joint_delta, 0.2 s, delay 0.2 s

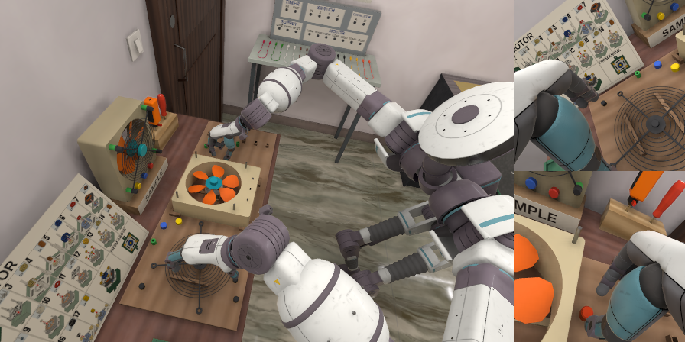R joints 148 63 -112 113 61 -74 91, 783 -345 893, 6 10 -99, 83 -55 0, 18, tips 21 31 153, 23 85 155, 8 54 93. L joints 133 45 -79 94 77 -72 30, 863 164 1017, 0 0 -100, -94 34 0, 119, tips 22 14 152, 30 -130 154, 6 -130 154. Torso joints 270. Base. Camera 860 443 1697, -20 -64 -74, -98 17 11

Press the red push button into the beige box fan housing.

R477510497502481536489501t500500500i500500500m500500500
